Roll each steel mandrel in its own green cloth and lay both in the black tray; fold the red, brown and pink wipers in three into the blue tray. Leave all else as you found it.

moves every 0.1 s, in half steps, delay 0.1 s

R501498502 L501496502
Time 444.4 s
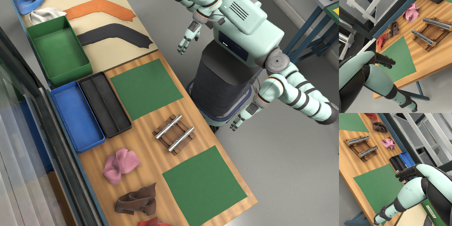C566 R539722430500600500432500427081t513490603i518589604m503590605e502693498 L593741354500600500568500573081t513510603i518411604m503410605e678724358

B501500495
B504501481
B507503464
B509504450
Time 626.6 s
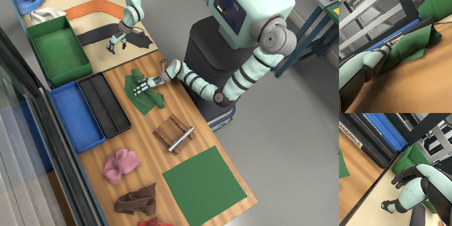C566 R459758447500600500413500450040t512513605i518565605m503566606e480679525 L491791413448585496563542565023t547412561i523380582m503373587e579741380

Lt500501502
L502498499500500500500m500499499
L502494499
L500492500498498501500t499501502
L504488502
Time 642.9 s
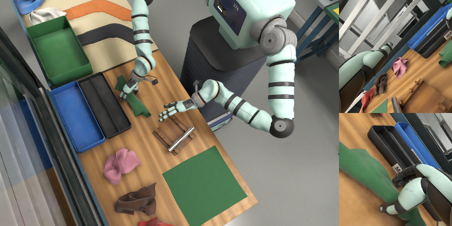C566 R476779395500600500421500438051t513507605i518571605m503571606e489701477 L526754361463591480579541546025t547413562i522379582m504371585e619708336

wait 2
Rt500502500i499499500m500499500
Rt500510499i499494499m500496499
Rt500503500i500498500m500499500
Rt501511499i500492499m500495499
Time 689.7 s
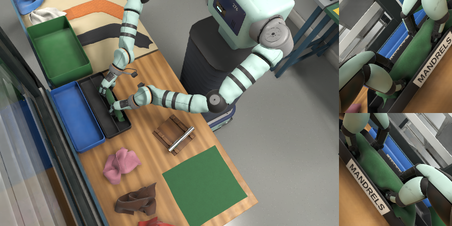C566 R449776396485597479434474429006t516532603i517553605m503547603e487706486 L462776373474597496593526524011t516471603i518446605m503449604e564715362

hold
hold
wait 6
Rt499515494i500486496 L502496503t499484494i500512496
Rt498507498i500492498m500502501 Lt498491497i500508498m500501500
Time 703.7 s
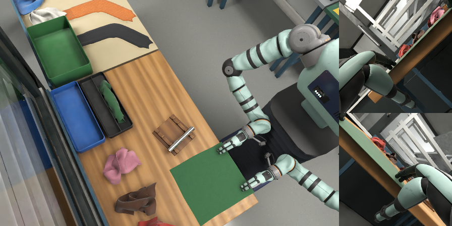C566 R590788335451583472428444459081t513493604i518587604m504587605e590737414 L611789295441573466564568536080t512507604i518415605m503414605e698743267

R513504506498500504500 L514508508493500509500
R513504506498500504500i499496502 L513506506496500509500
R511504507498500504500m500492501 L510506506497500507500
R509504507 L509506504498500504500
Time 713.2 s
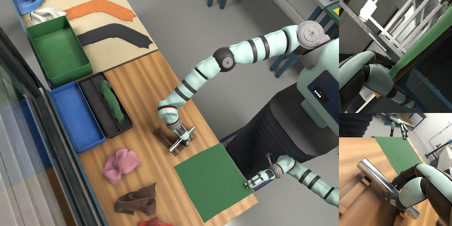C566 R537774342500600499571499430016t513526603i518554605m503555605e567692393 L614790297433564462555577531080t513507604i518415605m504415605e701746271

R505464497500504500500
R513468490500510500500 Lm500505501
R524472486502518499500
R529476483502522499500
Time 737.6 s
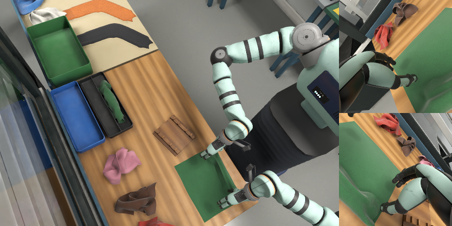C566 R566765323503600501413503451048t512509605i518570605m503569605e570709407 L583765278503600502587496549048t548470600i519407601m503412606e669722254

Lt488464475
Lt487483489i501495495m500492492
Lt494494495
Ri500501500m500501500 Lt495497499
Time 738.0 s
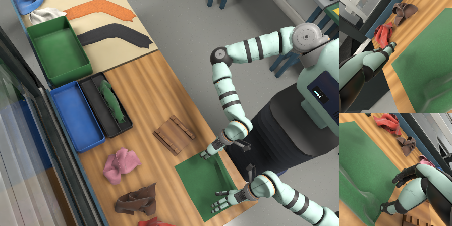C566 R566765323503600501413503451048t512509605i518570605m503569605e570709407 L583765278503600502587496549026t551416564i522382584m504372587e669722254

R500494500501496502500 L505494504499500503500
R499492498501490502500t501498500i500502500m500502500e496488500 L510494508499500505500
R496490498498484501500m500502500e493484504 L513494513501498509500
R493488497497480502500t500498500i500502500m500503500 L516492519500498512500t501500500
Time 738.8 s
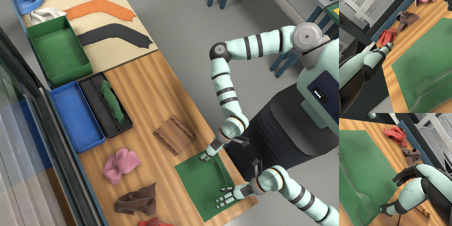C566 R564762322500600501426501433055t513506605i518574605m503573605e569705410 L587764283491600502586507551025t548413563i523380582m504371586e675726255

R493494492498470501500t500496500i500503500m500504500 L517502532500498516500t495498500
R495496491500470500500 L516506535500498516500t499500500
R498498489500470500500t500497500i500504500m500503500 L513510537500498519500t502501500
R501496486499470498500t500497500m500502500 L511514538500498519500
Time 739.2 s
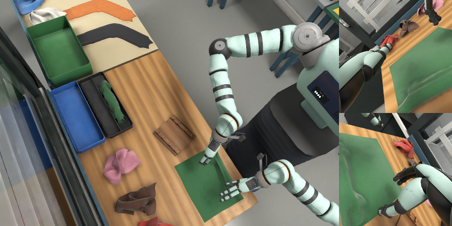C566 R563761320499600501444500417063t513502605i518577605m503577605e568702412 L590765290478597502583518552024t544412563i523380582m504371586e680732258

R501496483499470498500t500497500i500503500m500503500 L510516541501498518500e512522521
R503496482500470500500t500497500i500502500m500503500 L508518542501498518500
R506496483500470500500t500497500i500503500m500503500 L509520539500498516500
R509498483500468500500i500503500m500503500 L509522539500500516500
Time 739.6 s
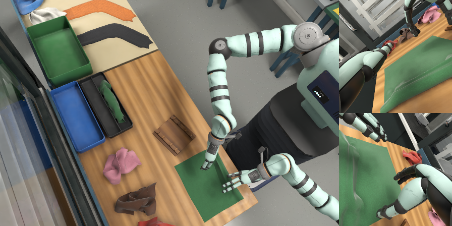C566 R562761316500600500464500407070t513498605i518580605m503581605e567699409 L591768298464593502579529554025t547413563i523380582m504371585e684737263

R509498483498468501500t500498500i500503500m500503500 L508520537501500513500
R510498485498470501500t500497500i500502500m500503500 L507518535500500512500
R511498487500470500500t500497500i500502500m500503500 L506522534499502510500
R513500487500468500500i500502500m500503500 L506522534501502509500
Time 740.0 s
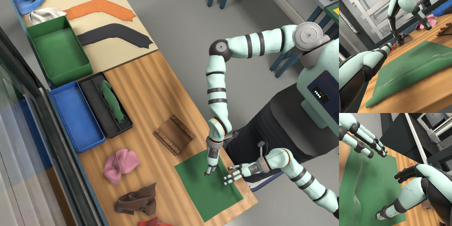C566 R564762312499600500487500401077t512494604i518585605m503584605e566698406 L592773306455589502576537554025t547413563i523380582m504371585e686742269

R516502488500468500500t500498500i500503500m500503500 L506522534501500509500e498512520
R519504489500468500500 L506524534501500509500
R521506488500468500500t500497499i500502499m500502499 L506524529501502506500
R522508489500470500500m500502500 L504524523500502504500
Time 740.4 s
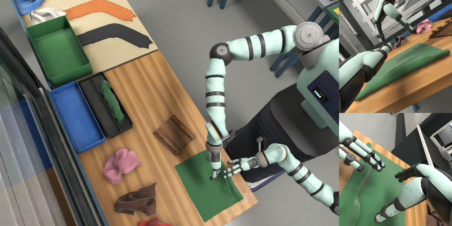C566 R567763309499600500512500401081t512491604i518587605m503588605e567698402 L593779314449586503573542554025t547413563i523380582m504371585e686746273

R523510491500472500500 L503524517
R523514491500474500500 L503524510
R523520491500476500500 L502520503501500502500
R522524494500480500500 L502518499
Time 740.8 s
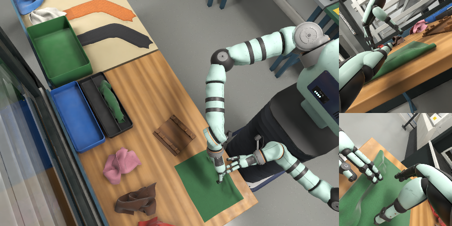C566 R571766307500600500533500406081t512490603i518586605m503590605e569702398 L593785318447585503573543553025t547413563i523380582m504371585e687747277

R518522499500488500500 L502512499
R512516500500492500500 L501508502
R507506500
hold
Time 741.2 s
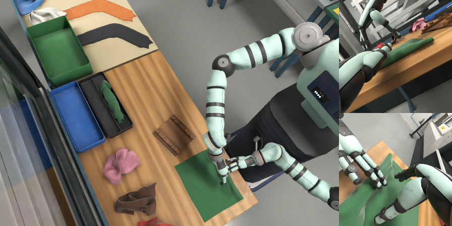C566 R575771306500600500543500410081t512489603i518586605m503590605e571706395 L593788317447585504573543553025t547413563i523380582m504371585e687748278

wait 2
R501498502
L503498501
L503502501
L503504501
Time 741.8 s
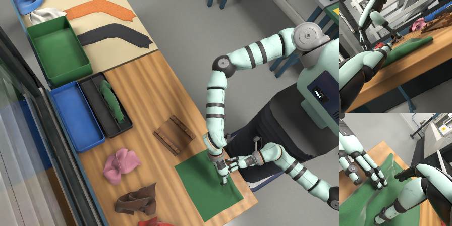C566 R575771306500600500544500410081t512489603i518586605m503590605e571707395 L593788318447585504573543553025t547413563i523380582m504371585e687748278

L500504500
R503496501 L500504500
L501504502
L504504502
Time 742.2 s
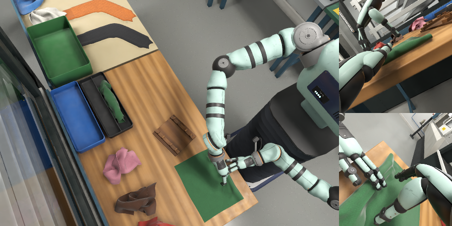C566 R575771306500600500544500410081t512489603i518586605m503590605e571707395 L593790317447585503573543553025t547413563i523380582m504371585e687748278

L507504503
L509504504m499502503
L510502506m499503504
L512500505m499504506
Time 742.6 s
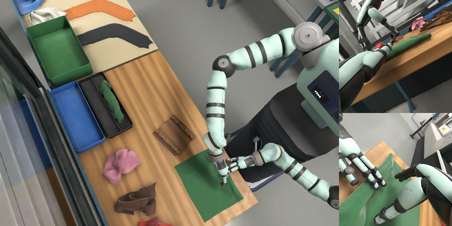C566 R575771306500600500544500410081t512489603i518586605m503590605e571707395 L594791318446584503572544553027t547413563i523379581m505368582e688748279

L515502505i499501501m498505507
L516502507m498506508
L516502507m498508509
L516504507m497508509
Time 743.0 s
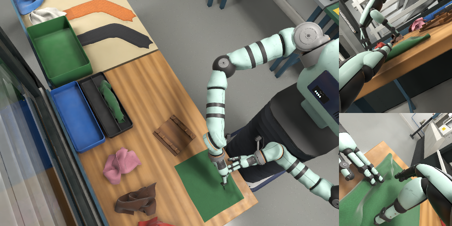C566 R575771306500600500544500410081t512489603i518586605m503590605e571707395 L597790319446584503572545553027t547413563i523379581m505367581e690749279

L513504506
L512504505m497507508
L509504504m497508509
Li500502502m497509510
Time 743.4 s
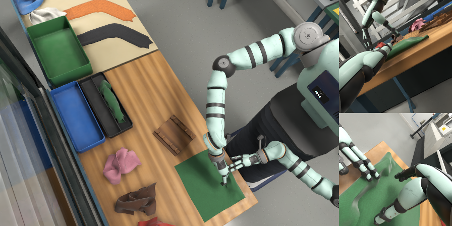C566 R575771306500600500544500410081t512489603i518586605m503590605e571707395 L599790320446584503572545553027t547413563i522379580m505368582e692750280

L504504500
Lm497510511
L503504501i499502502m496510511
Lm496511512
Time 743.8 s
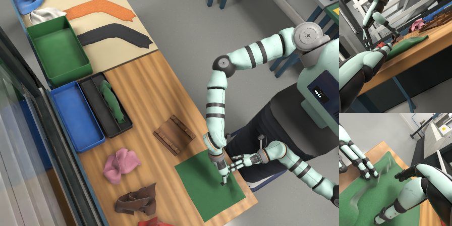C566 R575771306500600500544500410081t512489603i518586605m503590605e571707395 L600790320446584502572545553026t547413563i523379581m505369582e692750280

Lm496512512
Li499501502
Lm496512512
Lm496512512
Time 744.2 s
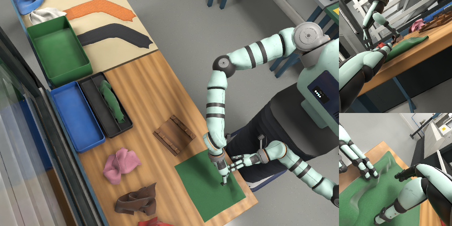C566 R575771306500600500544500410081t512489603i518586605m503590605e571707395 L600790320445584502572545553026t547413563i522380581m504370584e692750280

Lm496513512
hold
Li500501501m495513513
hold
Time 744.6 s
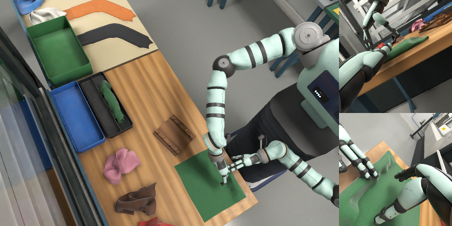C566 R575771306500600500544500410081t512489603i518586605m503590605e571707395 L600790320445584502572545553025t547413563i522380582m504370584e692750280

Lm495513513
Lm495514513
hold
hold
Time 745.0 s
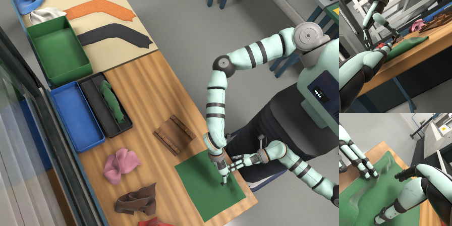C566 R575771306500600500544500410081t512489603i518586605m503590605e571707395 L600790320445584502572546552025t547413563i522380582m504370584e692750280

Li501500500m495514513
hold
R503500501
R504502500 Lm495515513
R503504498 Li500500499m495515514
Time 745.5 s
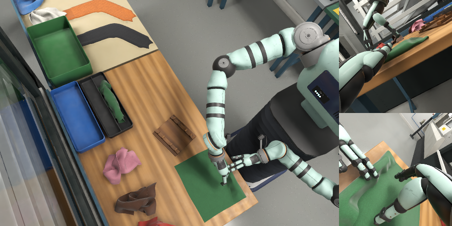C566 R575771306500600500544500410081t512489603i518586605m503590605e571707395 L600790320445584502572546552025t547413563i523380582m504370585e692750280

R505508497
R508510498500498500500e503502493
R509512499
R509514499 Lm495516514
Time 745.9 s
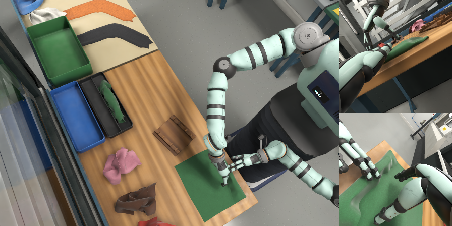C566 R576773305500600500544500410081t512489603i518586605m503590605e572708394 L600790320445584502572546552025t547413563i523380581m504370585e692750280

R509516499 Li499500501
R509516499
R508516502 Li499500500
R509512504
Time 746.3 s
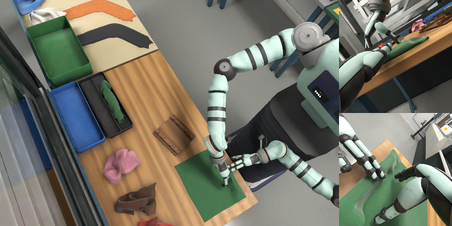C566 R578777305500600500545500410081t512489603i518586605m503590605e573710393 L600790320445584502572546552025t547413563i522380582m504371585e692750280

R510506506 Li500500499m495516514
R513502506
R514498508
R511498507 Li500500501
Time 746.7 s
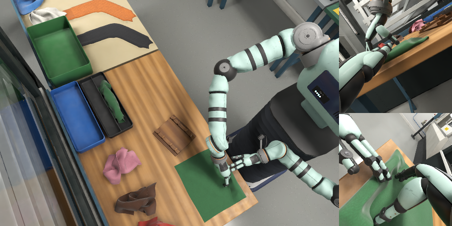C566 R580780306500600500545500410081t512489603i518586605m503590605e573711394 L600790320445584502572546552025t547413563i522380581m504371585e692750280

R510498506 Li500499500
R507498503
hold
hold
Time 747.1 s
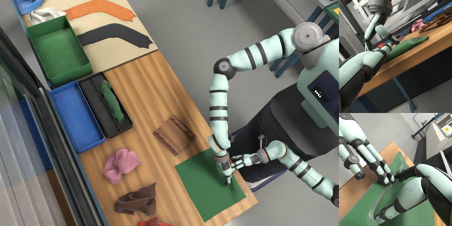C566 R582780307500600500544500410081t512489603i518586605m503590605e573711395 L600790320445584502572546552025t547413563i522379581m504371585e692750280

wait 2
Lm495516515
R502496499
hold
Lm495515514
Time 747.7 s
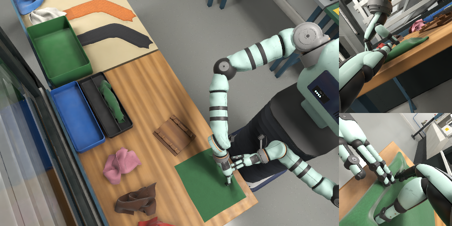C566 R582780307500600500544500410081t512489603i518586605m503590605e573711395 L600790320445584502572546552026t547413563i522379581m504370585e692750280

hold
hold
hold
hold
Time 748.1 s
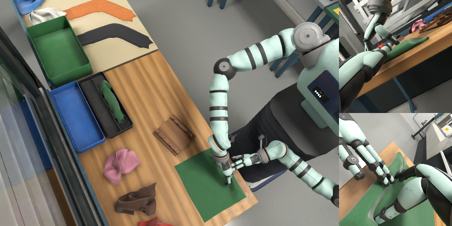C566 R582780307500600500544500410081t512489603i518586605m503590605e573711395 L600790320445584502572546552026t547413563i522379581m504370585e692750280

hold
L500510500
R500498500 L497510499m496515513
R497498499 L495510496
R496498498 L492510495m496516513
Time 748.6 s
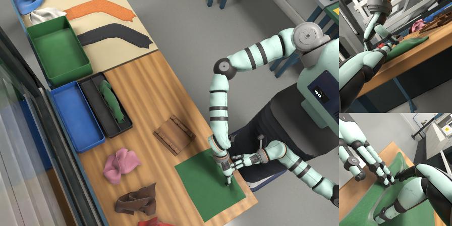C566 R582780307500600500544500410081t512489603i518586605m503590605e573711395 L599790320445583502572546552026t547413563i522379581m503370585e692750280

R495498496 L490510494m496517514
R493498497 L487510494
R493496497 L487510494
R496496498 L488510495
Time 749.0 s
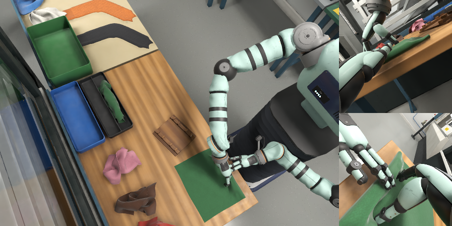C566 R581780306500600500545500410081t512489603i518586605m503590605e573711394 L597790319445584502572546552025t547413563i522379581m504373586e690749280

R496498498 L488510495
R493498497 L488510495
R493498497 L487510494
R495498496 L487510494m496513512e484494496
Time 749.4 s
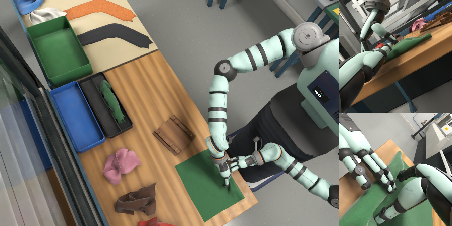C566 R579780305500600500544500410081t512489603i518586605m503590605e574711393 L594791318445584502572546552024t547413563i522379581m503374588e688749280

R495498496 L487512494e484494496
R495496496 L488512495m497512511e485496498
R496496498 L490512494m497512511
R495498499 L488512495m497511510
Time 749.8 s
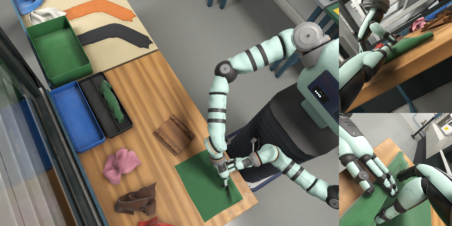C566 R578779304500600500544500410081t512489603i518586605m503590605e574711392 L590791316445584502572546552024t547413563i522379581m503374589e685748279

R493498497 L487514494
R493498497 L487514494m497509509
R493498497 L487514494
R496498498 L490514494m498508508
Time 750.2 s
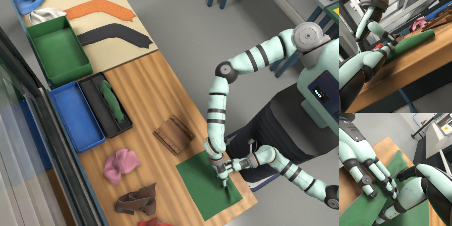C566 R577779304500600500544500410081t512489603i518586605m503590605e574712391 L587791315446584502572546552024t547413563i522379581m503374589e683747279

R496498498 L493514497m498510509
L495514499
L497514499m498509508
Lm498507507
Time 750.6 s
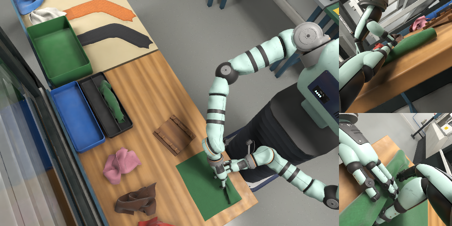C566 R576780303500600500545500410081t512489603i518586605m503590605e575712390 L585791314446584502572546552023t547413563i522379581m503375590e681747279

R500498500
Lm498506506
Lm498507507
Lm498507507
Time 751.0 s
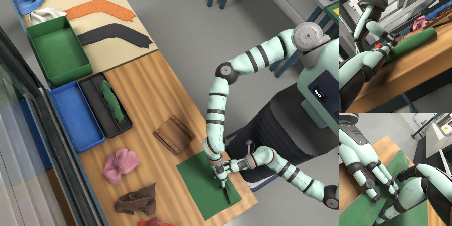C566 R576780303500600500544500410081t512489603i518586605m503590605e575712390 L585791314446584502572545552024t547413563i522379581m503373588e681747279

R498498504 L500514500m498506506
R494498506 L497514499
R492498507 L493514497m498506506
R491498508 L491512496m498506506
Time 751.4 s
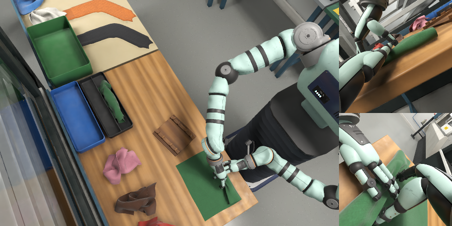C566 R575780304500600500545500410081t512489603i518586605m503590605e574712391 L585791314446584502572545552025t547413563i522379581m504373588e681747279

R490498506 L490512494m498505505
R491498505 L487512494
R492498502 L487510494m498504504
R493498500 L487510494m498503503
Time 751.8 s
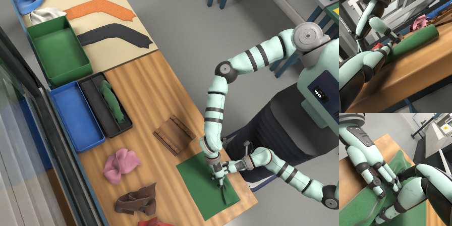C566 R573779305500600500545500410081t512489603i518586605m503590605e574712392 L582791313446584502572545553024t547413563i522379581m503373588e679746279

R493496497 L486510492
R495496496 L486510492e484492496
R496498498 L489508493m499502502
R496498498 L489508493t499500501
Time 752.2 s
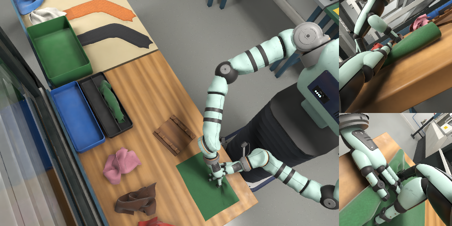C566 R572779305500600500545500410081t512489603i518586605m503590605e574712391 L579791311446584502572545553024t547413562i522379581m503374588e676745278

R496498498 L490510494
L492508495m500501501
R499498498 Lm500500501
hold
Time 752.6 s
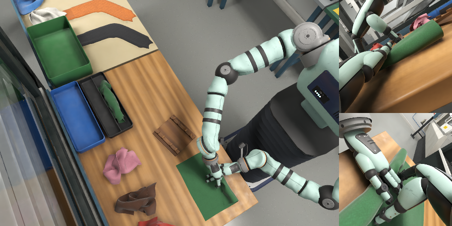C566 R571779304500600500544500410081t512489603i518586605m503590605e575712391 L577791310446584503572544553023t548413562i522379581m503374589e675744278

Lt498500502m500499499
Lm500499498
Lt497500502m500499498
Lm501500500
